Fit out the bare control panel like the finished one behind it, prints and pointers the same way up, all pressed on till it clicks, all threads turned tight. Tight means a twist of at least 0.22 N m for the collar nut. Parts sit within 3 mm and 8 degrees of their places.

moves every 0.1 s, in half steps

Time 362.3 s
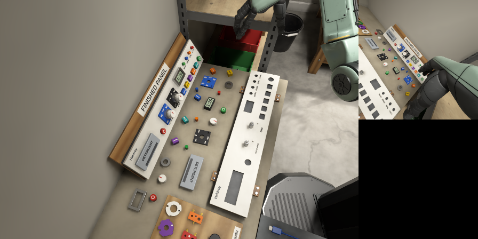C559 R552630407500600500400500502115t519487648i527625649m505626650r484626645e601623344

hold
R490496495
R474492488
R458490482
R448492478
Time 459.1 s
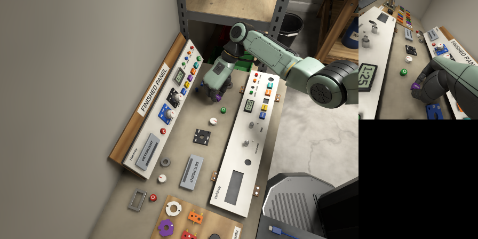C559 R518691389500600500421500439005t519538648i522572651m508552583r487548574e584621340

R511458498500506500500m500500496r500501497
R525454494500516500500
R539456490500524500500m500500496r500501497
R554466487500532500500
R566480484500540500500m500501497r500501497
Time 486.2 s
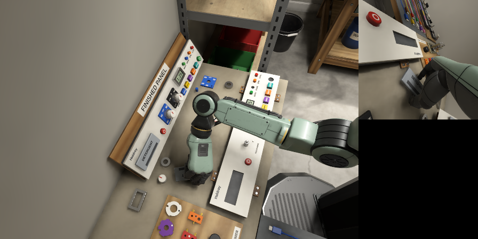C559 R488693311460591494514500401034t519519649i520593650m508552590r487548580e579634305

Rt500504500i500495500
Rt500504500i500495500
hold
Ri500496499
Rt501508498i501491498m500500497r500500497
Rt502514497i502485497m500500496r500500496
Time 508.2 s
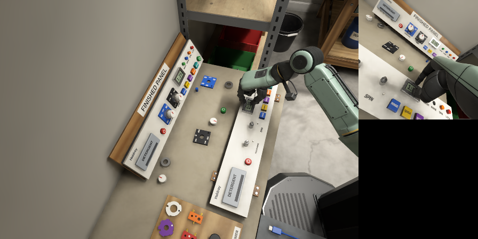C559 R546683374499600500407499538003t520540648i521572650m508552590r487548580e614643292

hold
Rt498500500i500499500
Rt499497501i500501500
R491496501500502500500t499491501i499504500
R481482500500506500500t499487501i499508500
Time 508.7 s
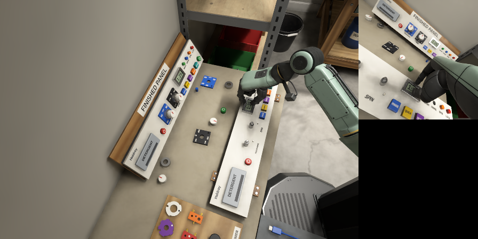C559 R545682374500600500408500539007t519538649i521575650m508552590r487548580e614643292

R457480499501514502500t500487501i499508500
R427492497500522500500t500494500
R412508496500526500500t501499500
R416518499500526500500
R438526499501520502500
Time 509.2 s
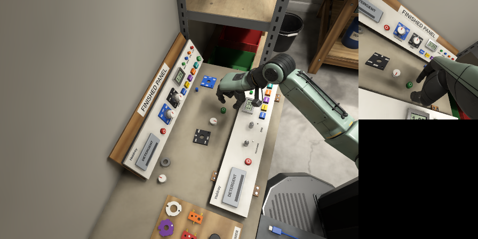C559 R525683373500600500418500557018t520530649i520581650m508552590r487548580e609642296

R466532498501512502500
R487526499
R497516499
R500508500
hold
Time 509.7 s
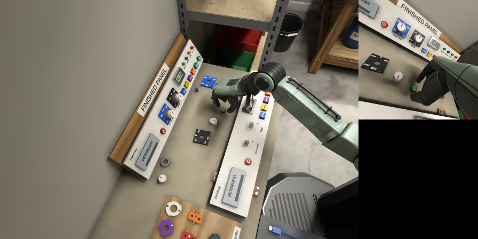C559 R522688373500600500420500560018t520530649i520581650m508552590r487548580e608642296

hold
R500502500
R500512500
R500522500
R500522500
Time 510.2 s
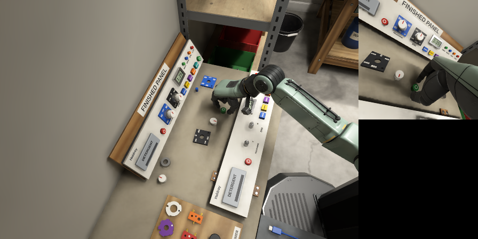C559 R522692373500600500420500560018t520530649i520581650m508552590r487548580e608642296

R500514500t500503500i500498500
R500506500t500507500i501495500
Ri501495500
Rt500506500i501495500
Rt500505500i500495500
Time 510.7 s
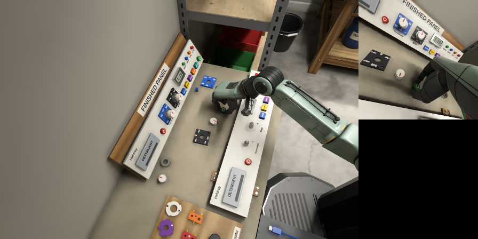C559 R522693373499600500420499560008t520537649i521576650m508552590r487548580e608642296

Rt500502499i500498499
Rt500506498i500494498m500500498r500500498
Rt500509497i501491497m500499496r500500496
Rt501510497
R500496500i502491498m500500496r500500496
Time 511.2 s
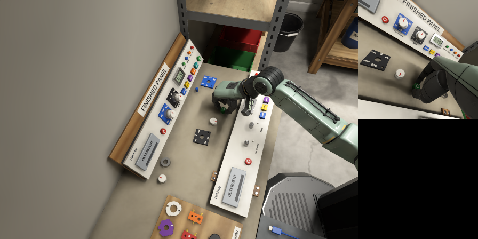C559 R522693373499600500420499560005t520539648i521575650m508552586r487548576e608642296

R501490502m500500496r500500497
R504472502m500500496r500500497
R511454507i501490497m500500496r500501497
R538446523
R567450538m500500496r500501497
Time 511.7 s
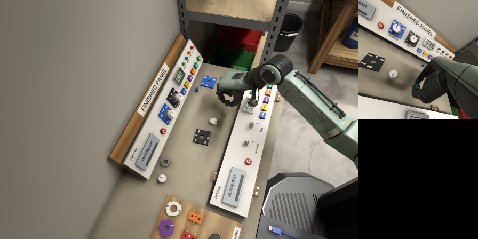C559 R528682377499600501420499560006t520539648i521574650m509552581r487549571e608642297

R586466550
R596484558m500500497r500501497
R600496560
R598500558m500501498r500501498
R597502559
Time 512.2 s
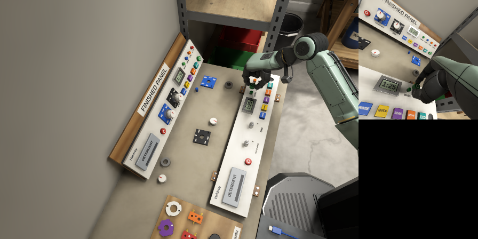C559 R555679393499600500420499560006t520539648i521574650m509553576r487551568e612642300

R596504558
R587506551
R574510543
R550518530
R527522516
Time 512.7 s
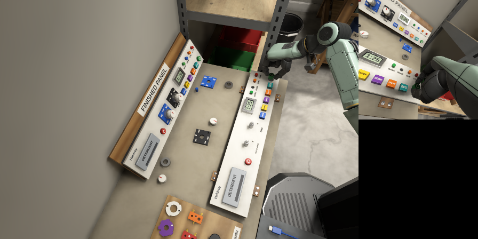C559 R574681404499600500420499560006t520539648i521574650m509553576r487551567e614641307

R510518505
R503510501
R500504500
hold
hold
R499502498503502501500
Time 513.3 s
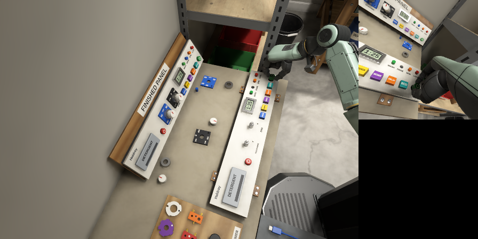C559 R575684405499600500420499560006t520539648i521574650m509553576r487551567e615641307

hold
R499502498503500501500
R500502500
R500504500
R500506500
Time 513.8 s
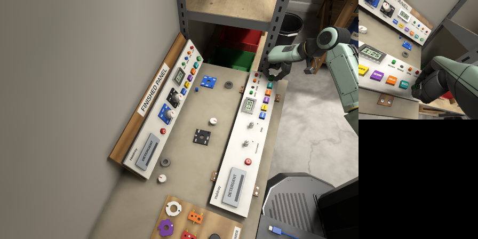C559 R575685405499600502420498561006t520539648i521574650m509553576r487551567e615641305

R500506500
hold
hold
Rt501506499i501493498m500501500r500501500
Rt500502499i500498499r500501500
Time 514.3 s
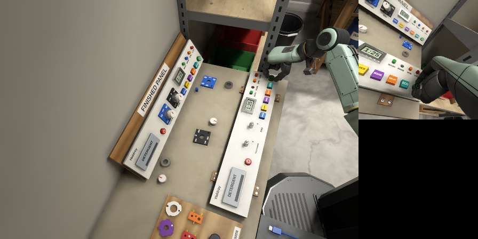C559 R575686405499600502420498561007t520538648i521575650m509554576r487551567e615641305

Rt500499500i500501500m500499500r500499500
Rm500499500r500499500
Rt500499500i500501500
Rt500499500
Rt500497500i500503500
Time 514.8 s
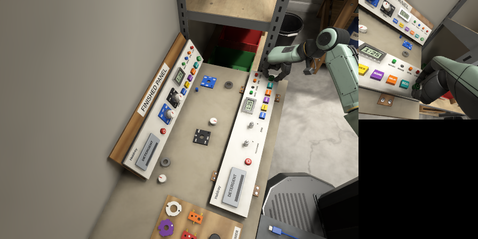C559 R575686405499600502420498561009t520537648i521577650m509553576r487551567e615641305

Rt500497500
Rt500497500
hold
Rt501498500
Ri500499500
hold
R500498500t500501500
R500494500
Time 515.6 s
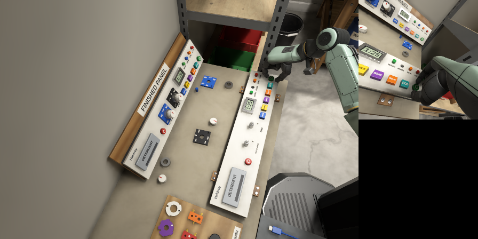C559 R575686405499600502420498560014t520533648i521578650m509553576r487551567e615641305

R500490500i500501500m500500504r500499504
R497488499t499500500i499501500m500500507r500499506
R486484500500506500500t499499500m500500507r500497508
R471484499500514500500t500500501i500499500m499500510r500499509
R451490498499524498500t500501500
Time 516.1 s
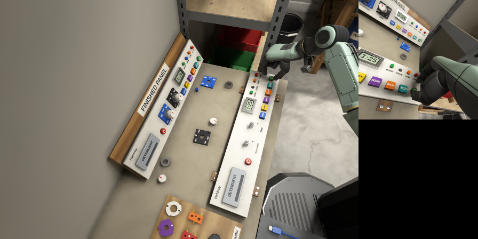C559 R573682405499600502423498563014t519533648i520579650m509552583r487548575e614641305

R437494497499530498500t501505499i501494499m499500503r500501502
R430498497500534500500t500501500i500499500m500500501r500500501
R427500497500534500500t500503499i500497499r500500499
R428500498498534501500t499498501i499501501m500500501r500500501
R428498498499534503500t500501500i500498500
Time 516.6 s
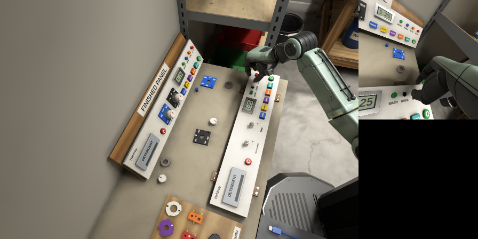C559 R553682404501600500448500585009t520536648i521576650m508552589r487549579e609641305

R428498498501534502500t500504499i500495499m500500498r500500498
R430500497500534500500t500499500i500501500m500500501r500500501
R427500497500534500500t500498501r500500501
R425500498501536502500
R422500497501538502500
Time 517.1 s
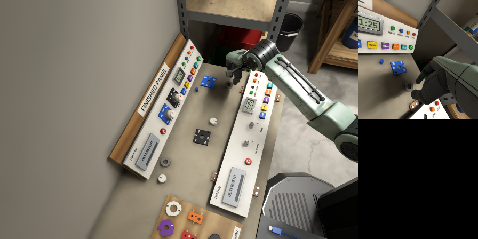C559 R532682404500600500479500598010t520535649i521577650m508552590r487549580e597638310

R420498496500538500500
R418500497500538500500
R416502499501540502500
R421502498501538502500
R427502497500534500500
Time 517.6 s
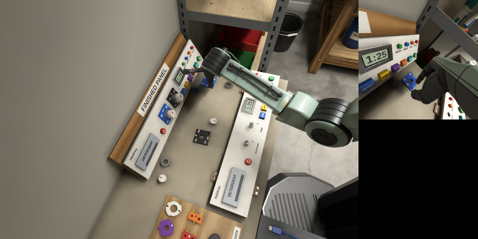C559 R512682403500600501513499599011t520535649i521577650m508552590r487549580e576629318

R437508497498530501500
R445512499499526503500
R461516499500518500500
R478520499500510500500
R493518500
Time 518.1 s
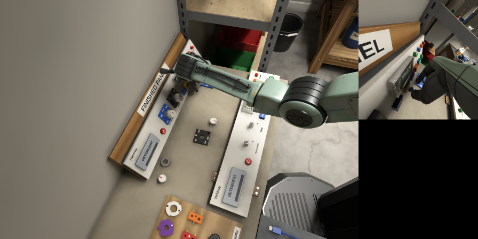C559 R497685402500600500537500593011t520535649i521577650m508552590r487549580e560616325

R499512498
hold
R500502500
hold
R500502500500502500500
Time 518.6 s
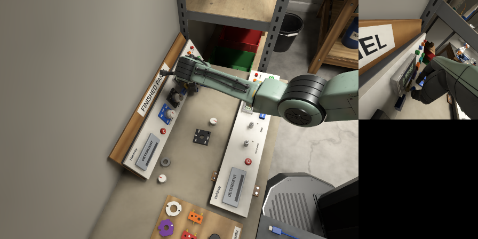C559 R497688402500600500537500593011t520535649i521577650m508552590r487549580e559615325

hold
hold
R499506498
R499518498
R499520498
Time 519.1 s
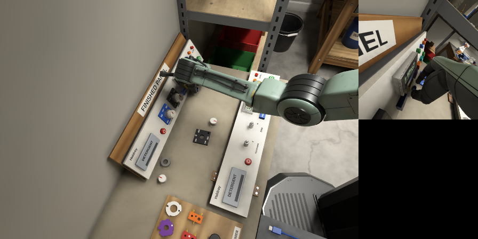C559 R497690402500600500538500592011t520535649i521577650m508552590r487549580e559614325

R500516500t500502500
R500510500t500506500i500496500
Rt500507500i500495500
Rt500506500i501495500
Rt500505500i501495500
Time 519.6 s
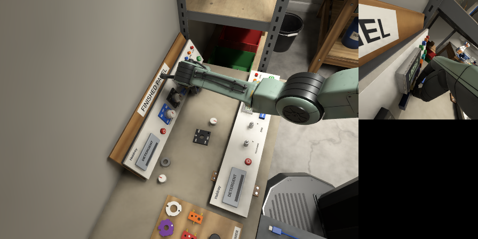C559 R496692402500600501538500592002t520541649i521573650m508552590r487549580e558614326

Rt500502500
Rt500504498i500496498m500500499r500500499
Rt501508497i501493497m500500496r500500496
Rt501511496i501491497
R500498500t501510497m500500496r500500496
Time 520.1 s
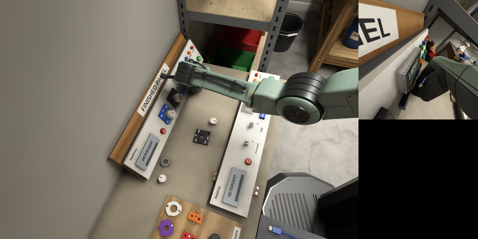C559 R496692402500600500538500592000t520543648i521571650m508552588r487549577e558614326

R500492500m500500496r500500497
R502482499500498500500m500500496r500500497
R504472500m500500496r500500497
R514466500500492500500m500500496r500501497
R529468498500484500500
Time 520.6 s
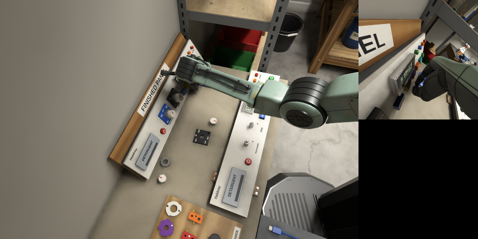C559 R498687402500600500535500594000t520544648i521571650m508553581r487549572e562618324

R543474494500478500500m500500496r500501497
R553480495500474500500
R561486495500470500500m500501497r500501497
R570492494500464500500
R576496492500462500500
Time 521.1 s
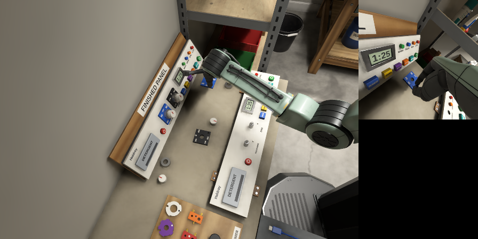C559 R513681401500600500509500600000t520544648i521571650m508554576r487551568e581632315

R577498491500462500500
R576500492500462500500
R571500493500462500500
R568500492500464500500
R567500493501466497500
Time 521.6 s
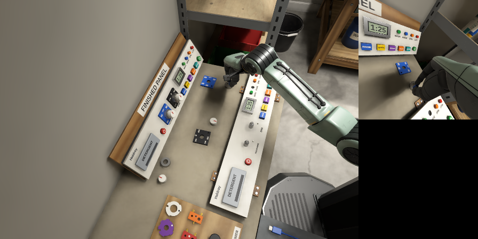C559 R533681398499600500472499596000t520544648i521571650m508554576r487551568e601640305

R567500493501466497500
R565500494500468500500
R561502495500470500500
R553502495500472500500
R542504495499478498500
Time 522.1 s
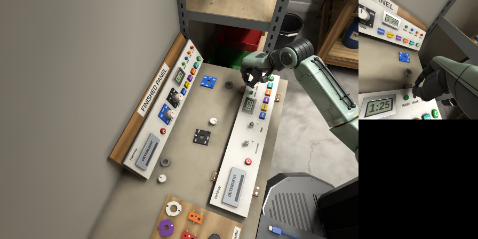C559 R551681397499600501445499583000t520544648i521571650m508554576r487551568e611642299

R527510497499486498500
R515512498500492500500
R506512498
R503508501499500498500
R500504500
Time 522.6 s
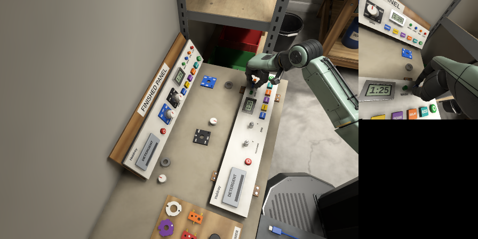C559 R555684396500600501439499579000t520544648i521571650m508554576r487551568e612642298

hold
hold
R500500500501500502500
R500502500505500504500
hold
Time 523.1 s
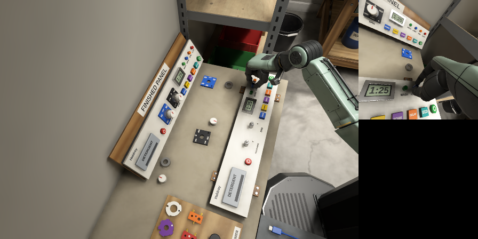C559 R555684396499600502439497579000t520544648i521571650m508554576r487551568e613642297

R501504497
R500504500
R500506500
R500506500
R500506500t500508498i501490497r499501500
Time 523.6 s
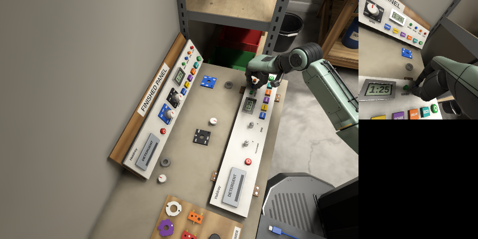C559 R555685396498600503439497579000t520544648i521571650m508554576r487551568e613643296

hold
hold
Rt500507498i501493498
Rt500502499i500498499
Rt501500500i500501500
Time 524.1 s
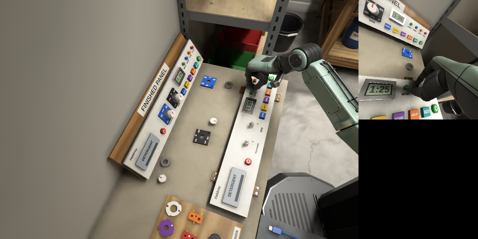C559 R555686396498600503439497579000t519543649i521570650m508554576r486552568e613643296

Rt500499500
Ri500501500
Rt500499500i500501500
Rt500497500i499503500
Rt500496500
